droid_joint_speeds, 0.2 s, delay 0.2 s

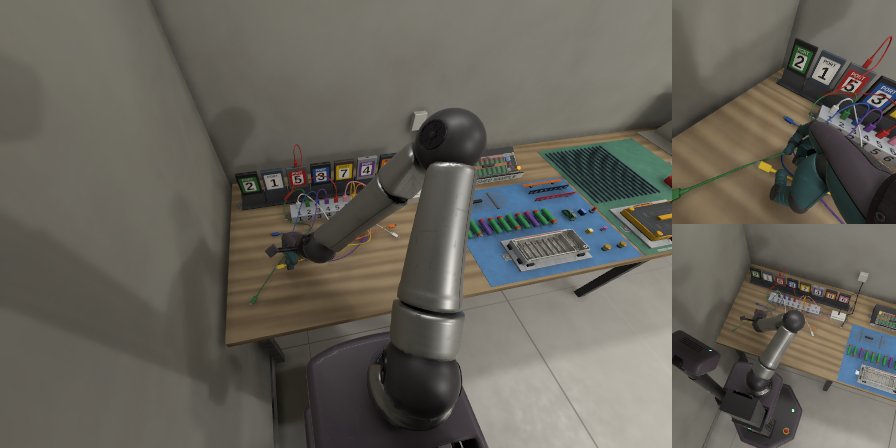R joints 20 52 46 125 29 -30 -32, 458 207 40, -5 33 -94, 99 14 0, 13, tips 18 27 106, 17 66 107, 7 44 74, -10 40 66, -21 39 60. Torso joints 681. Base. Camera 16 139 760, 60 -12 -79, -19 -98 0

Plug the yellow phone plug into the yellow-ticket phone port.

[0.00, 0.00, 0.00, 0.00, 0.00, 0.00, 0.00, 0.87, 0.000, 0.000, 0.000, 0.000, 0.000, 0.000, 0.000, 0.000, 0.000, 0.000, 0.000, 0.000, 0.000, 0.000, 0.000, 0.000, 0.000, 0.000, 0.00]
